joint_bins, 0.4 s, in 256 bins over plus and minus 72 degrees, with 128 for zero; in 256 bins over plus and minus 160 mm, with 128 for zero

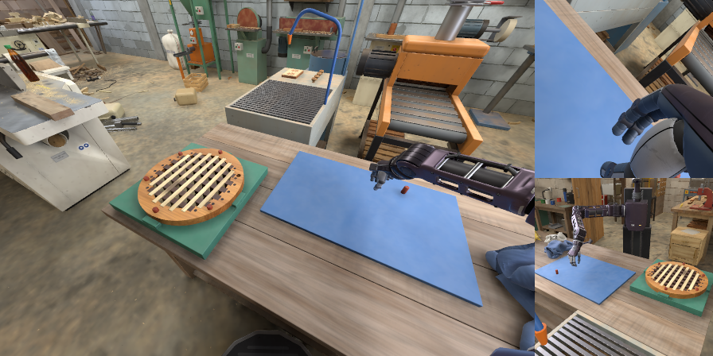R joints 100 62 -116 90 62 -48 59, 572 -353 86, 1 1 -100, 96 -27 1, 26, tips 12 20 104, 20 59 105, 5 59 106, -8 34 55, -18 33 50. Torso joints 592. Base. Camera 133 -1 537, 71 1 -70, 2 -100 0

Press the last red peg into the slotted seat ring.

123 126 130 92 151 137 99 83 128 128 128 128 128 128 128 128 128 128 128 128 128 128 128 128 128 128 128
